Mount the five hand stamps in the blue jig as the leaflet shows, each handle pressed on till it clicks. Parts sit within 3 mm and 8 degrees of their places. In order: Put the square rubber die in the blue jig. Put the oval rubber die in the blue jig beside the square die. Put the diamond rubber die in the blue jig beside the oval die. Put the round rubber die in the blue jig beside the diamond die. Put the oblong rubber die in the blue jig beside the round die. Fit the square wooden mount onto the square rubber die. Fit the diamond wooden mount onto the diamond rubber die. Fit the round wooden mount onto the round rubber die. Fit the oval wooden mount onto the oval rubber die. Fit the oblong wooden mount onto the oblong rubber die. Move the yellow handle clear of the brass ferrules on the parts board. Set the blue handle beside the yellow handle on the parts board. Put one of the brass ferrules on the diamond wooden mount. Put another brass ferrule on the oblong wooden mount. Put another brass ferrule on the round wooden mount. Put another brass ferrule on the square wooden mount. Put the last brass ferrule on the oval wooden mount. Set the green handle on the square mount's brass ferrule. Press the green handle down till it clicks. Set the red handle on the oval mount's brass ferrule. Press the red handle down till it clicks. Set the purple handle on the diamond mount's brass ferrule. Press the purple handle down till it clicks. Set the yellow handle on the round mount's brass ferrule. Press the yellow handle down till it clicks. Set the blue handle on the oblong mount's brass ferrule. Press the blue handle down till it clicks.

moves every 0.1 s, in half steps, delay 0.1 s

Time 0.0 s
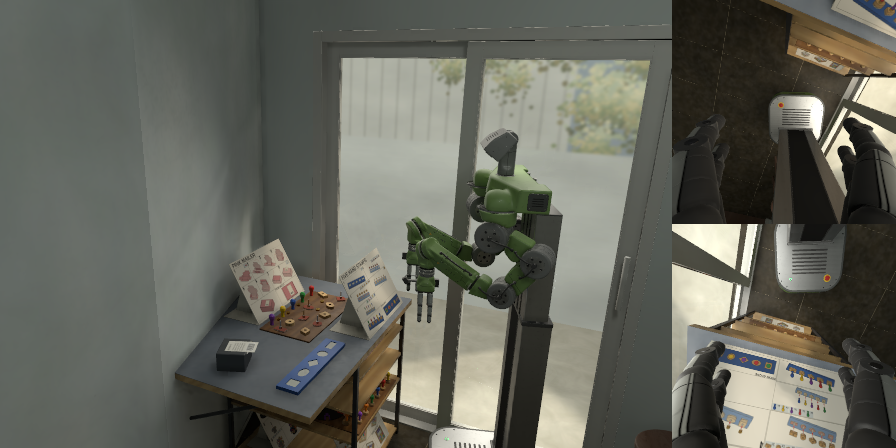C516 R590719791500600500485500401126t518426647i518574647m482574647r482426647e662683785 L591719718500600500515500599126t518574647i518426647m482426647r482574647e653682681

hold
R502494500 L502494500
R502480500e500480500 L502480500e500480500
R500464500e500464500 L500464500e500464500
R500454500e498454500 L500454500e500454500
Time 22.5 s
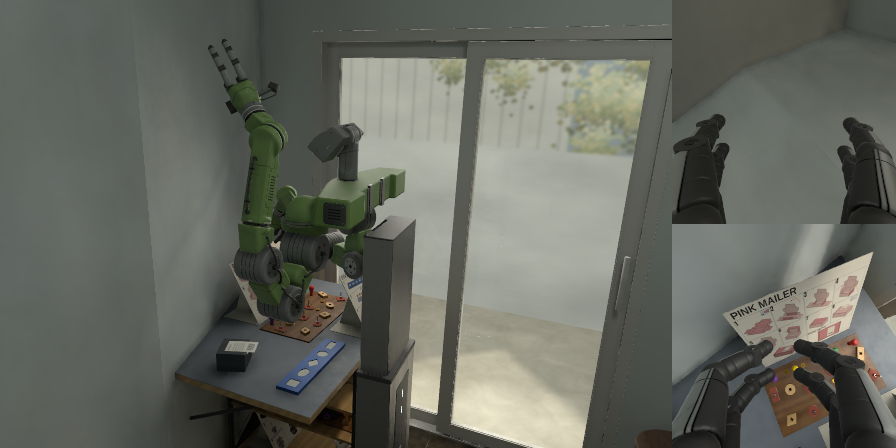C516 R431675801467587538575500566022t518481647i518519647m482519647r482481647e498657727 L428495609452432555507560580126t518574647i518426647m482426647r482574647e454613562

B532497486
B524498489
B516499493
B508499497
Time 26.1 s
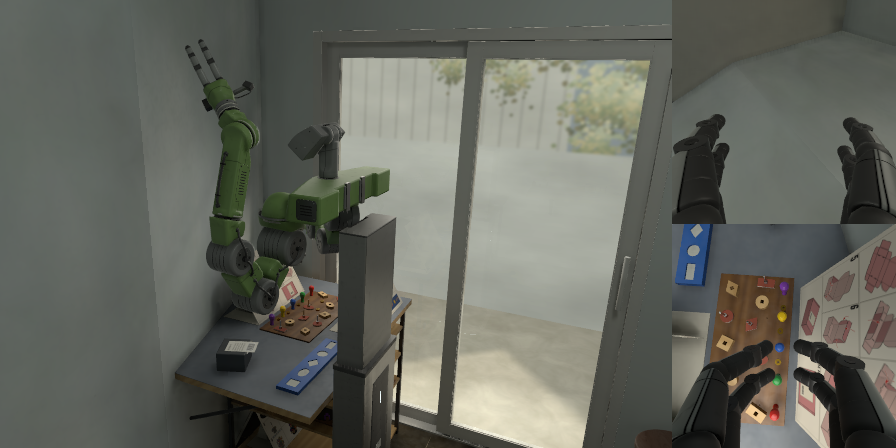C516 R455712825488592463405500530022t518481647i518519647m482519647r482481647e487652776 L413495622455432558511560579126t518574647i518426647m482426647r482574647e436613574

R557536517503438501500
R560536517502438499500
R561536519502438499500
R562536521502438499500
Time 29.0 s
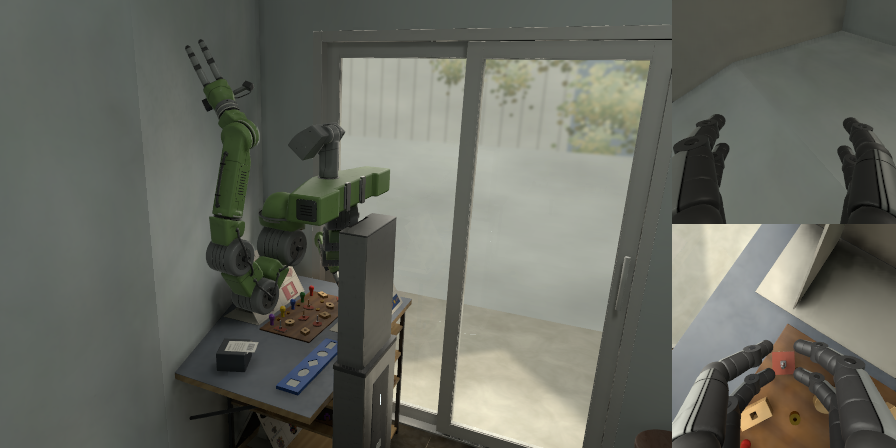C516 R514748848539592505514500401022t518481647i518519647m482519647r482481647e501681768 L413495622455432558511560579126t518574647i518426647m482426647r482574647e435613574

R508532502e501472515
R507538501e500480516
R504538500500500500500e500490512
R502520499
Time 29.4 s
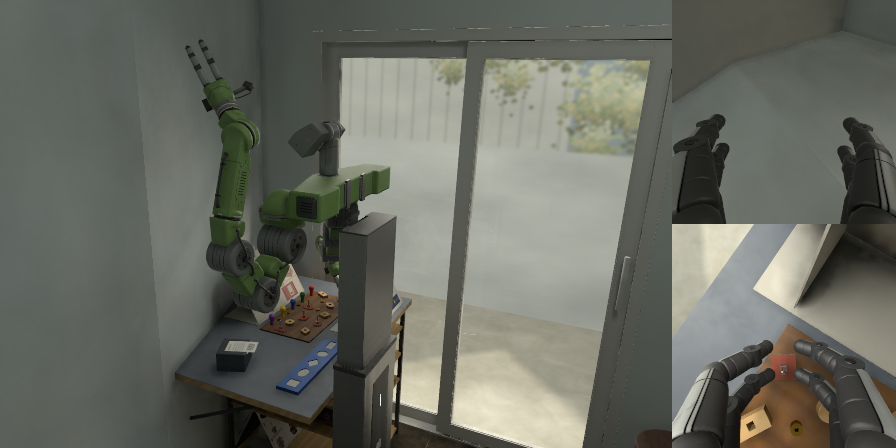C516 R515753848539592505513500401022t518481647i518519647m482519647r482481647e501677771 L414495622455432558511560579126t518574647i518426647m482426647r482574647e435613574

hold
R501498497
hold
Rt500503500i500497500m500497500r500503500
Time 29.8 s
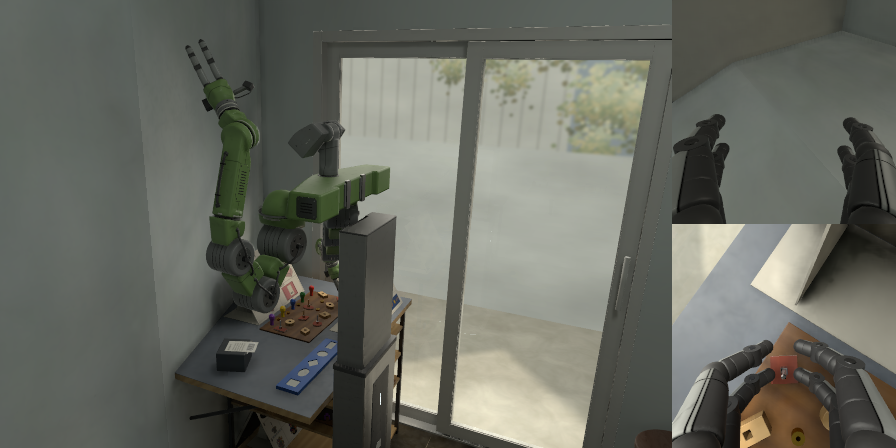C516 R515756848539592505514500401022t518481647i518519647m482519647r482481647e501676772 L413495622455432558511560579126t518574647i518426647m482426647r482574647e435613574

Rt500505500i500495500m500495500r500505500
Rt500506500i500495500m500494500r500506500
Rt500505500i500494500m500494500r500506500
Rt500505500i500494500m500494500r500506500
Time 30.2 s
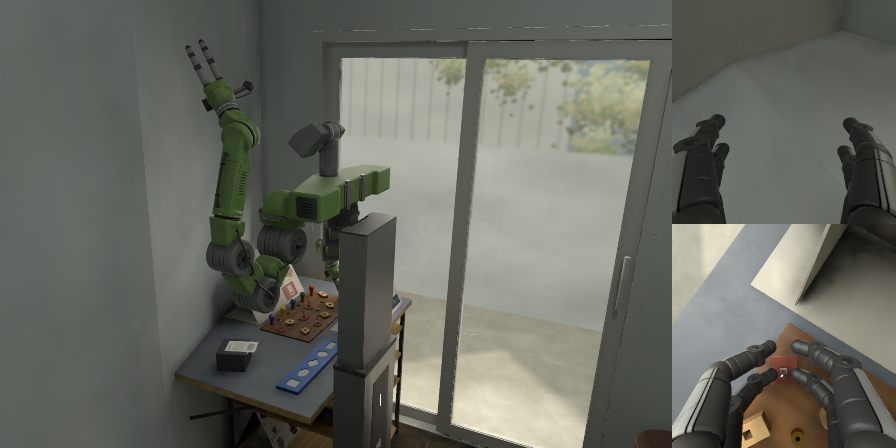C516 R515756848539592505514500401013t518485647i518515647m482515647r482485647e501676772 L414495622455432558511560579126t518574647i518426647m482426647r482574647e435613574

Rt500505500i500494500m500494500r500506500
Rt500505500i500494500m500494500r500506500
Rt500505500i500494500m500499500r500501500
Rt500502499i500497499m500495498r500505498
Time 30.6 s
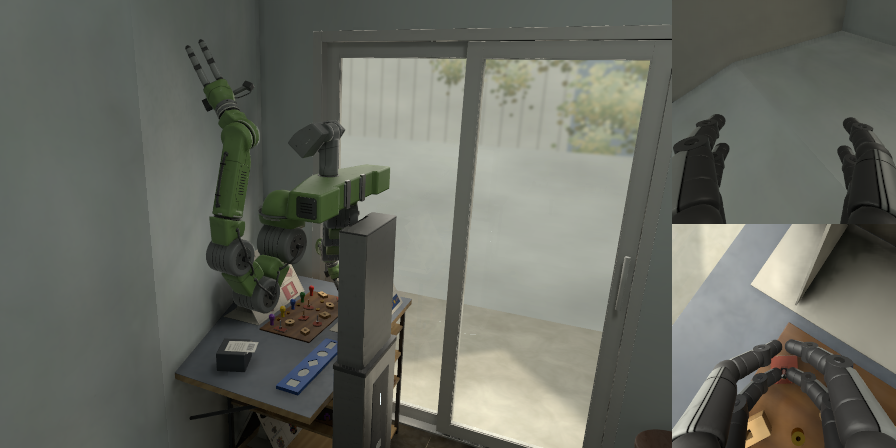C516 R515756848539592505514500401001t518492647i518508647m482509648r482490648e501676772 L414495622455432558511560579126t518574647i518426647m482426647r482574647e435613574

Rt500504497i500493496m500490495r500510495
Ri500494496m500491496r500509496
Rt500502499i500497498m500494497r500507497
hold
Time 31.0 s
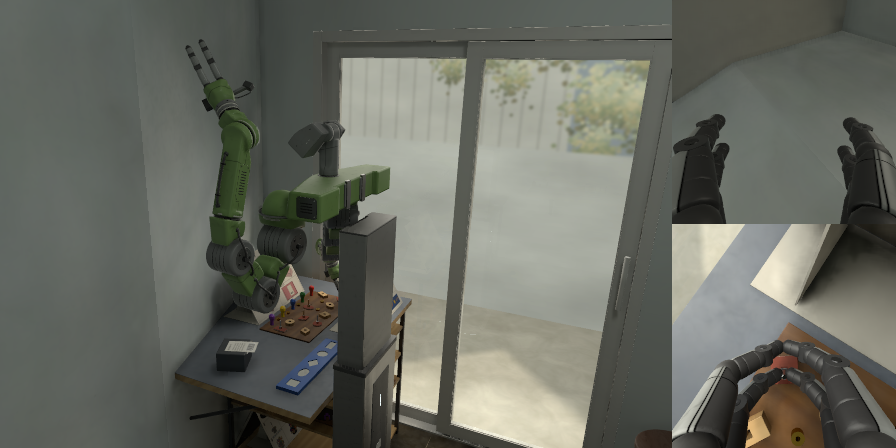C516 R515756848539592505514500401000t518493646i518506646m482509647r482491647e501676772 L414495622455432558511560579126t518574647i518426647m482426647r482574647e435613574

R502492499
R502468499
R497438495500502500500
R480416477500508500500
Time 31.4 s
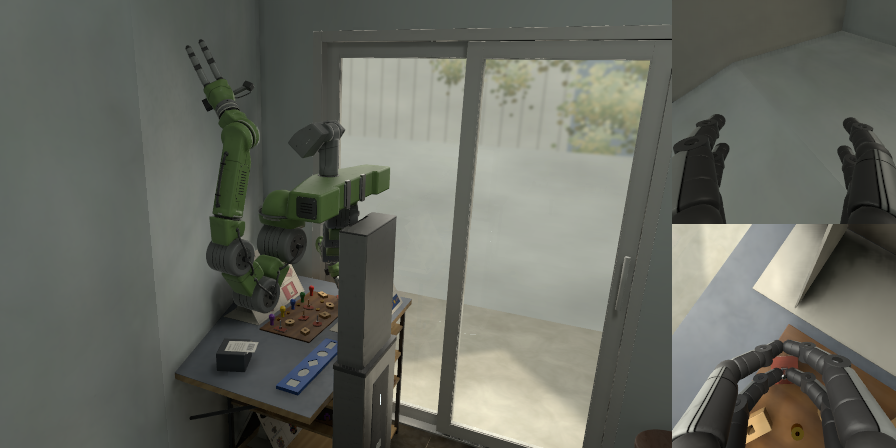C516 R515752848539592505514500401000t518493646i518506646m482509647r482491647e501677771 L414495622455432558511560579126t518574647i518426647m482426647r482574647e435613574

R462410455501514497500
R441434430500520496500
R422468413499526494500
R416492405496530493500
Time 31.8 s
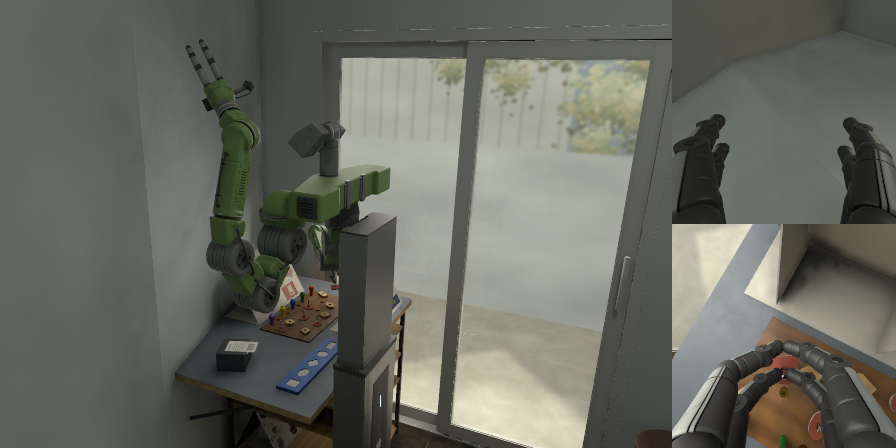C516 R506737837541591502503501400000t518493646i518506646m482509647r482491647e498684762 L414495622455432558511560579126t518574647i518426647m482426647r482574647e435613574

R413502404496532493500
R416508405496532493500
R417510402495530496500
R422508399495528496500
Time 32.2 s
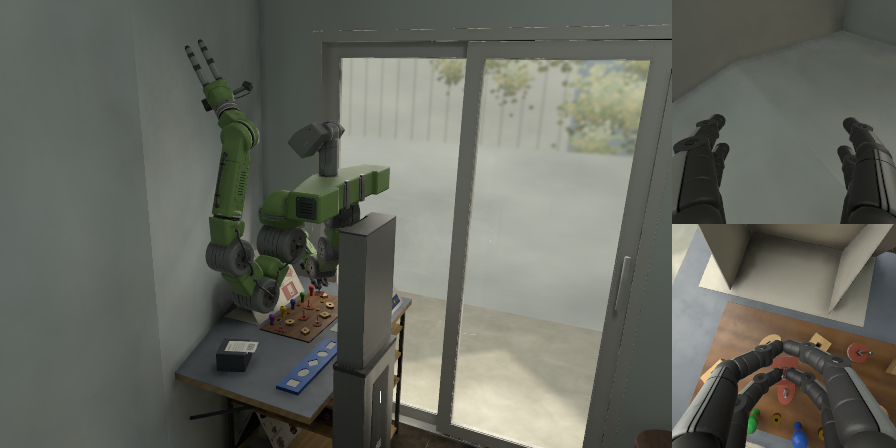C516 R487737817545589493481501402000t518493646i518506646m482509647r482491647e491688753 L413495622455432558511560579126t518574647i518426647m482426647r482574647e435613574

R424508395495526496500
R430508393495524496500
R434506388496522497500
R439506385497520499500
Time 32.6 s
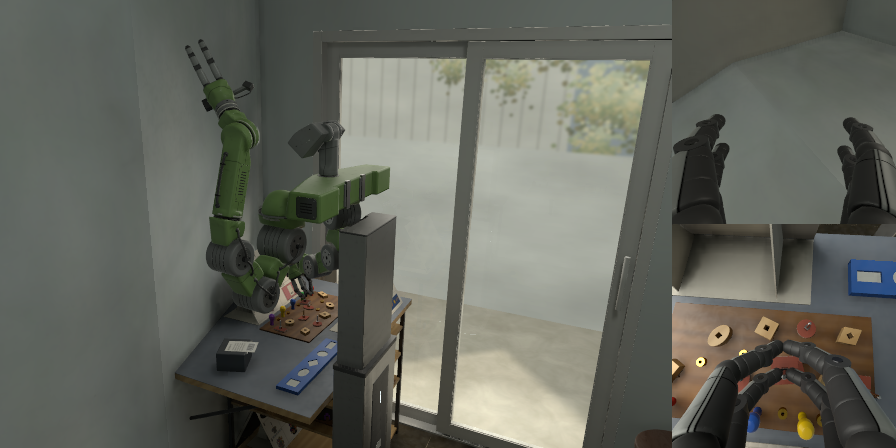C516 R471738795545588484465501406000t518493646i518506646m482509647r482491647e487683743 L413495622455432558511560579126t518574647i518426647m482426647r482574647e435613574

R445508382497518499500
R452508380496514500500
R462508377496510500500
R470508375
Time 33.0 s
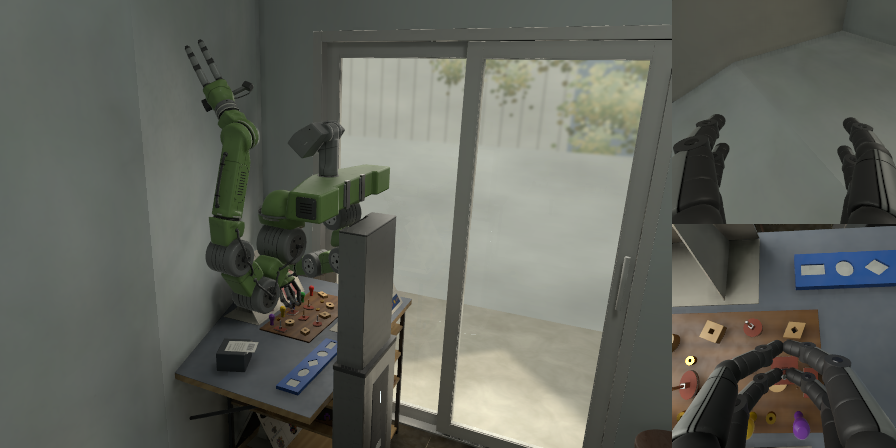C516 R460740770544587479455501411000t518493646i518506646m482509647r482491647e487677731 L413495621455432558511560579126t518574647i518426647m482426647r482574647e435613574

R477510371498506501500
R485510369
R494510369497504504500
R504512370497502504500
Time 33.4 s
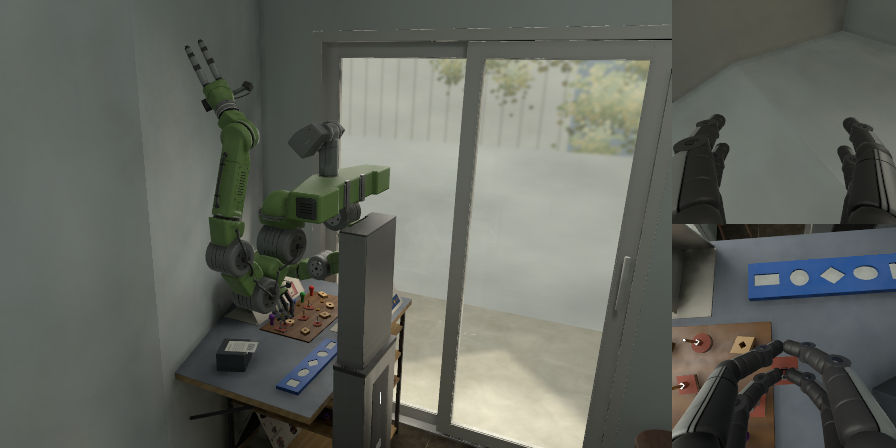C516 R455741743543588479453501412000t518493646i518506646m482509647r482491647e493674719 L413495621455432558511560579126t518574647i518426647m482426647r482574647e435613574

R511514371499500503500
R518514371500500504500e558504468
R526514372498500505500
R531514374497498504500
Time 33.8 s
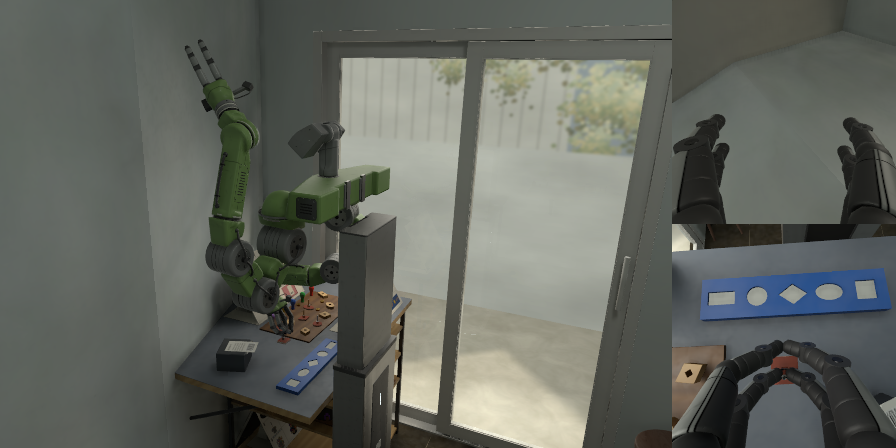C516 R457744716540590481454502411000t518493646i518506646m482509647r482491647e504673710 L413495621455432558511560579126t518574647i518426647m482426647r482574647e435613574

R534516374497498504500
R536516375500498504500
R536516375500498504500
R536516378498498505500
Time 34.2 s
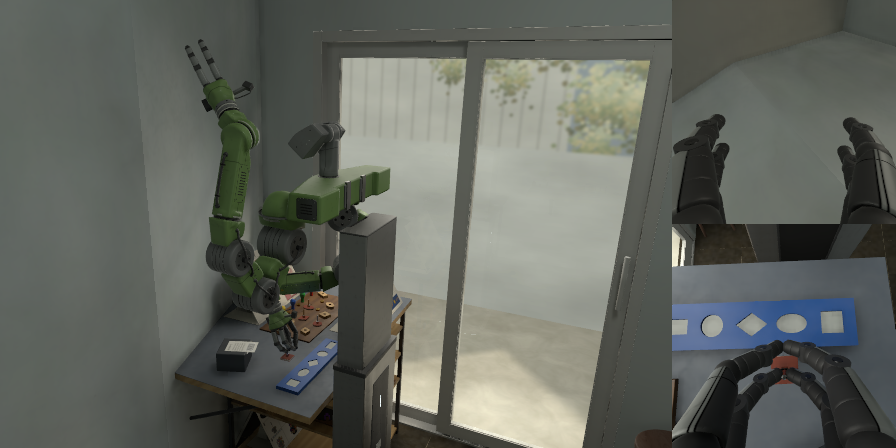C516 R464747689538591484456502410000t518493646i518506646m482509647r482491647e514673710 L414495621455432558511560579126t518574647i518426647m482426647r482574647e435613574

R534518383497498504500
R523520405
R512520430496502502500
R505514463
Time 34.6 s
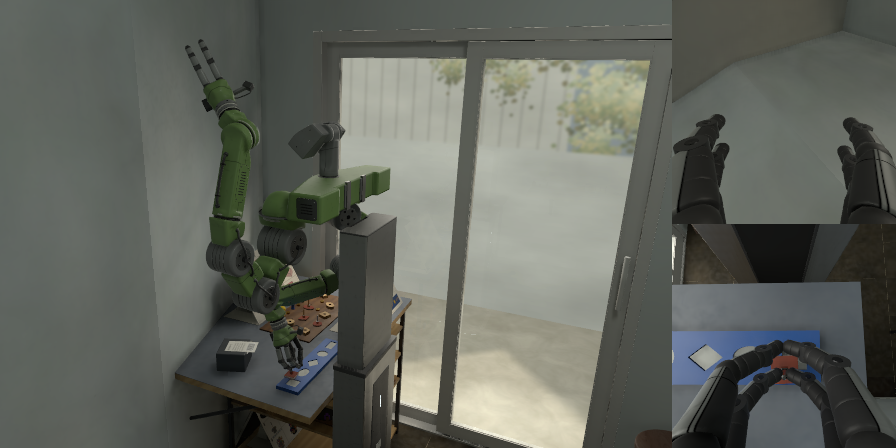C516 R469751667536592485458501409000t518493646i518506646m482509647r482491647e514674712 L414495621455432558511560579126t518574647i518426647m482426647r482574647e435613574

R502506487
hold
hold
hold
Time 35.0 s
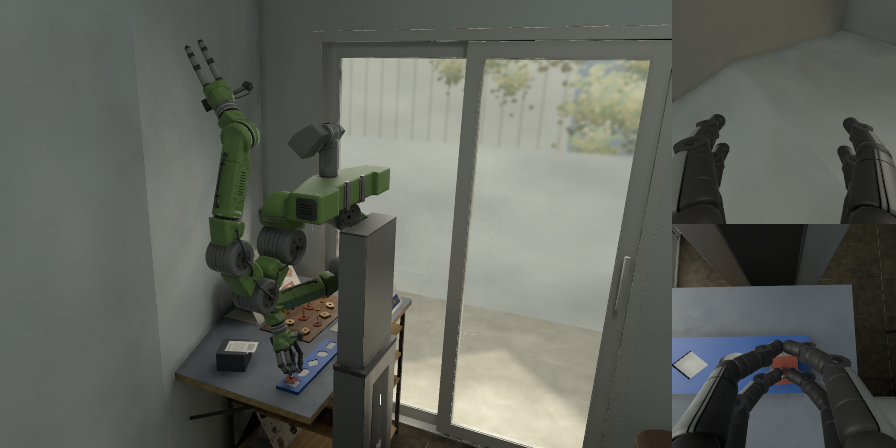C516 R469752664535592483457500410000t518493646i518506646m482509647r482491647e512675711 L413495621455432558511560579126t518574647i518426647m482426647r482574647e435613574

hold
R501500502
R502502504
hold
R501500502
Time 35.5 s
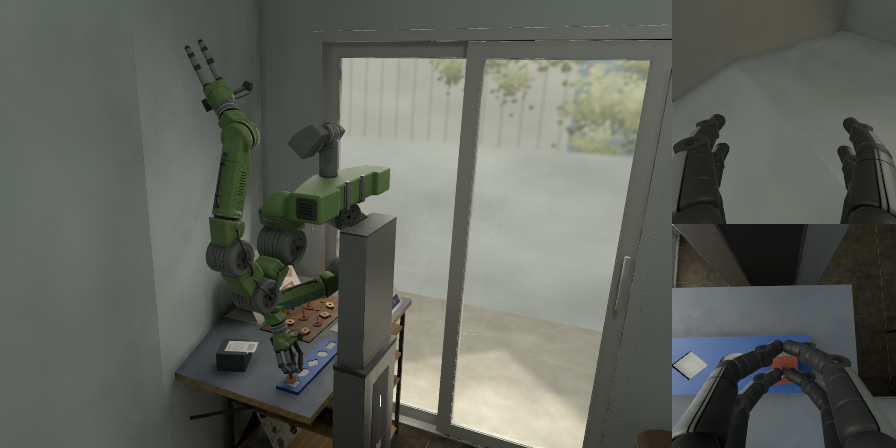C516 R470753664535592483457500410000t518493646i518506646m482509647r482491647e513676711 L413495621455432558511560579126t518574647i518426647m482426647r482574647e435613574

hold
hold
R509500500500498500500
R512500498
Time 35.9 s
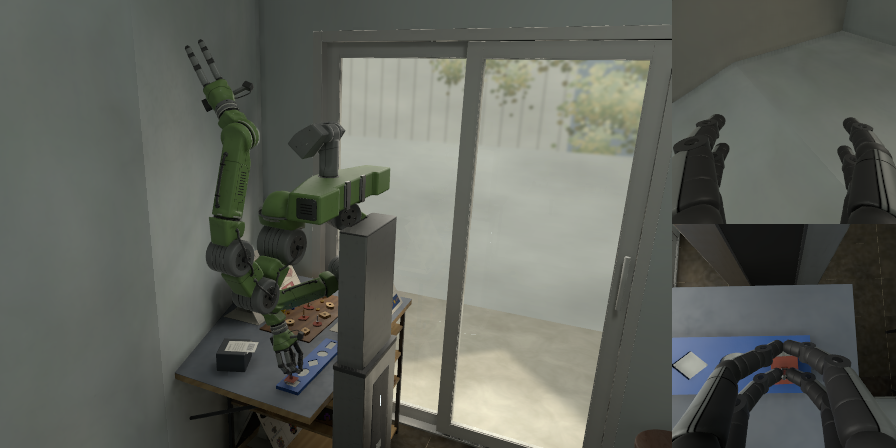C516 R469753664535592483457500410000t518493646i518506646m482509647r482491647e512676711 L413495621455432558511560579126t518574647i518426647m482426647r482574647e435613574

R511498499500498500500
R504498500
hold
hold
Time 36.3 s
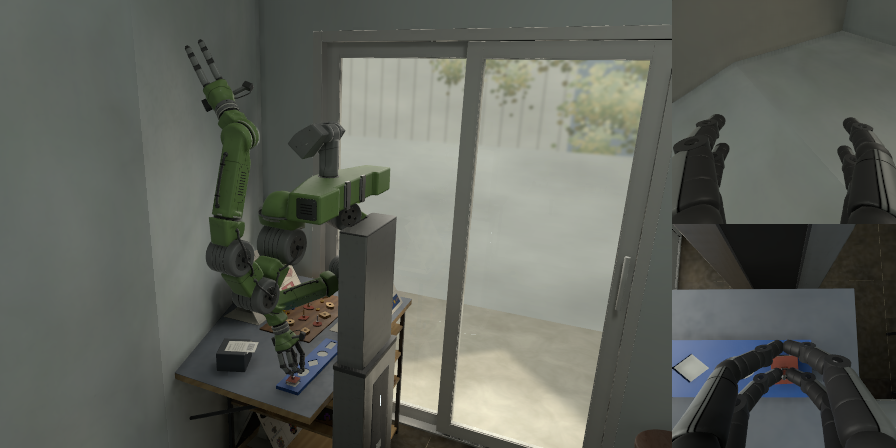C516 R471753664535592484458500409000t518493646i518506646m482509647r482491647e513675712 L413495621455432558511560579126t518574647i518426647m482426647r482574647e435613574

hold
R501502502500502500500
R501504502500504500500
R501508502
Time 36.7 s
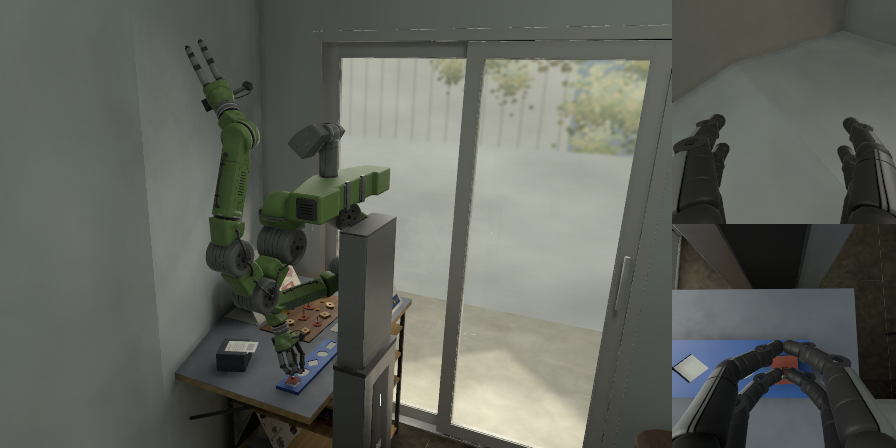C516 R471753664536592484458500409000t518493646i518506646m482509647r482491647e513675712 L413495621455432558511560579126t518574647i518426647m482426647r482574647e435613574

R501510502
R501510502
R501508502
R503506501
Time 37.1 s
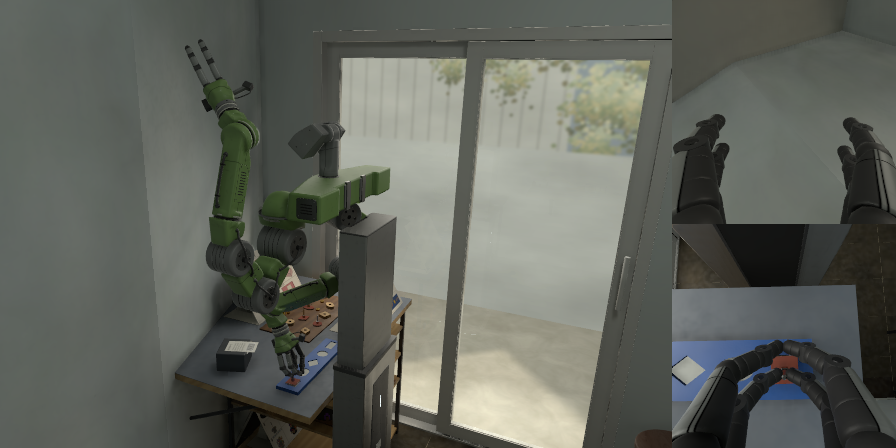C516 R471755664535592483457500410000t518493646i518506646m482509647r482491647e513676712 L413495621455432558511560579126t518574647i518426647m482426647r482574647e435613574

hold
Rm500494498
R501500502
Rr500506498e507522505
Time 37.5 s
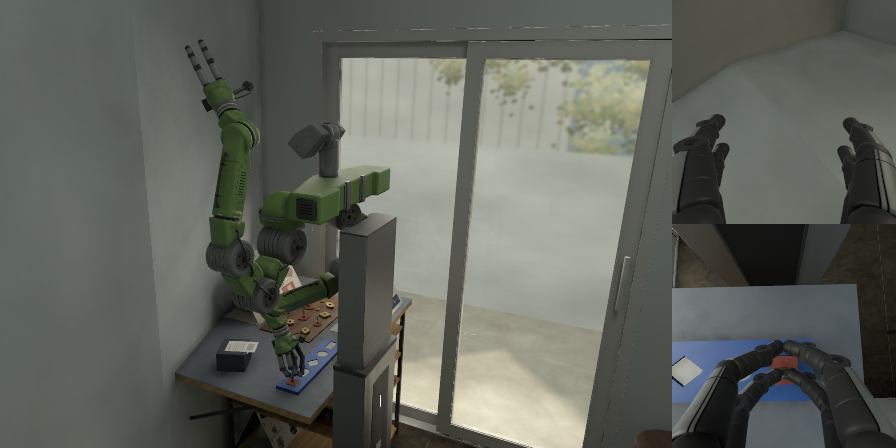C516 R471755664535592483457500410000t518493646i518506646m482509647r482491647e513677712 L414495621455432558511560579126t518574647i518426647m482426647r482574647e435613574

Rt500498499i500501499m500498498r500502498e507522505
Rt500492500i500508500m500505499r500495499
Rt500489501i500512501m500509500r500491500
Rt500491501i500511501m500510500r500490500
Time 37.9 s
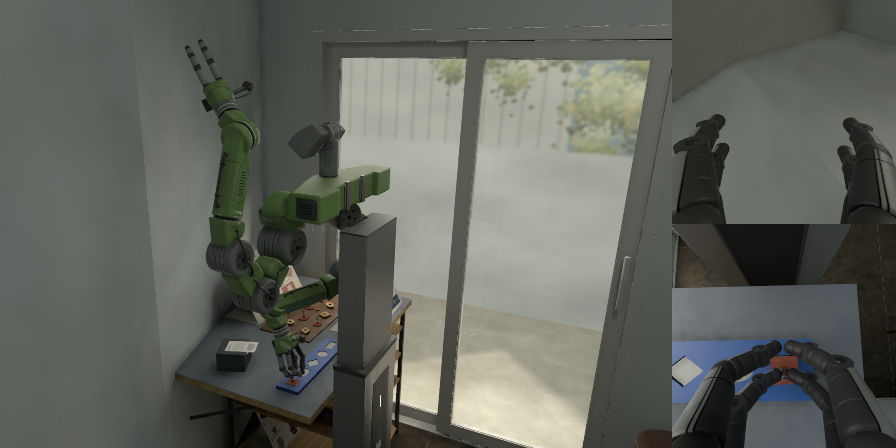C516 R471756664535592483457500410006t518488646i518510646m482511646r482489646e513679712 L414495621455432558511560579126t518574647i518426647m482426647r482574647e435613574

Rm500506501r500493501
Rt500498500r500497500
hold
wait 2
R501476502
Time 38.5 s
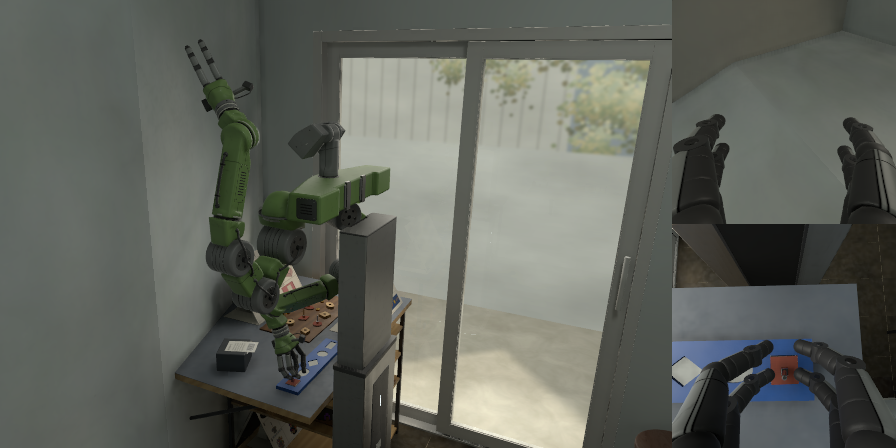C516 R471756664535592483457500410022t518481647i518519646m482519647r482481646e513679712 L413495621455432558511560579126t518574647i518426647m482426647r482574647e435613574

R500452509
R492444536500498500500
R485452568499494498500
R477468595499492498500
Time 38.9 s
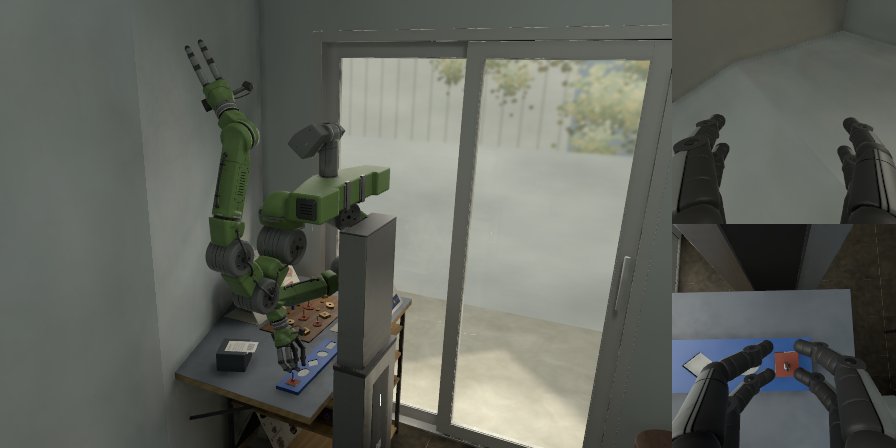C516 R470748667535592483457500410022t518481647i518519646m482519647r482481646e515675713 L413495621455432558511560579126t518574647i518426647m482426647r482574647e435613574

R471484614501490497500
R469490622501490497500
R468492625501490497500
R469492626501488497500
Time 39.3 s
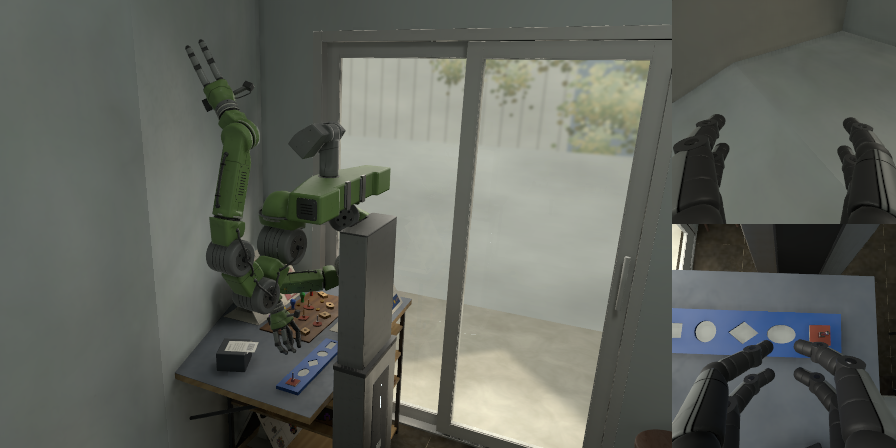C516 R464743689537591484462499407022t518481647i518519646m482519647r482481646e516673710 L414495621455432558511560579126t518574647i518426647m482426647r482574647e435613574

R470492628504488498500
R473492629504488498500
R475492630504488498500
R483494630502488499500
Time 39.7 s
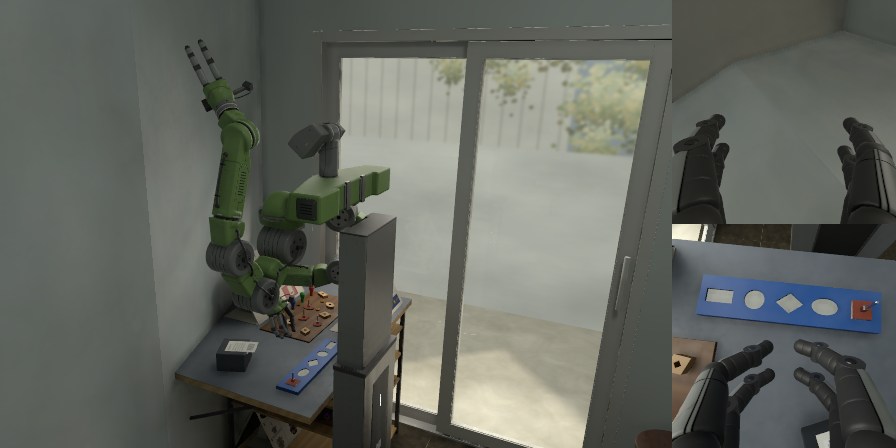C516 R458741715540591486469499405022t518481647i518519646m482519647r482481646e507673709 L413495621455432558511560579126t518574647i518426647m482426647r482574647e435613574

R488496632502488499500
R496498630503486501500e456502533
R503498631504486500500e459492538
R512500630504486500500e465494540
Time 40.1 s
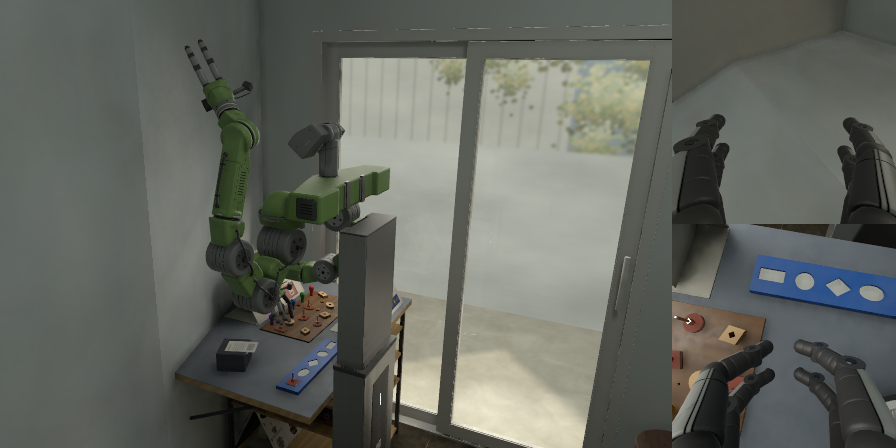C516 R455740742542590489477498403022t518481647i518519646m482519647r482481646e497675715 L413495621455432558511560579126t518574647i518426647m482426647r482574647e435613574

R519502631504484503500
R527504629504484503500
R535506627504484503500
R544508622504484503500
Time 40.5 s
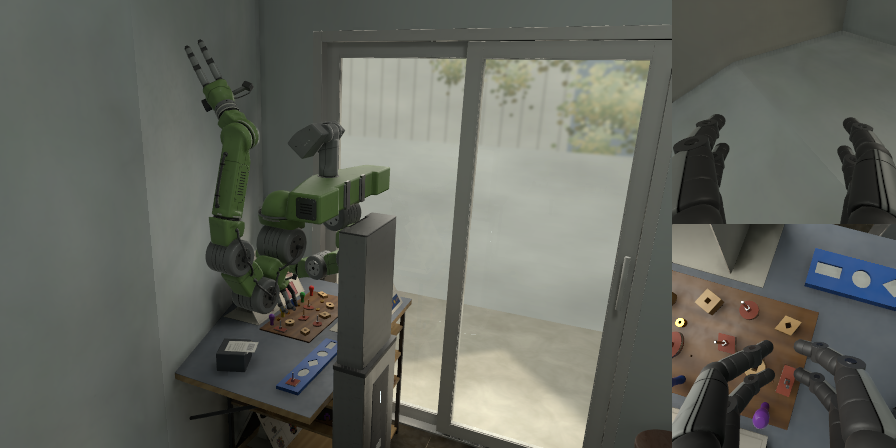C516 R458741770542590493487499401022t518481647i518519646m482519647r482481646e490676725 L413495621455432558511560579126t518574647i518426647m482426647r482574647e435613574

R550508621504484503500
R555508621504484503500
R554510619503486505500
R550514616503486505500
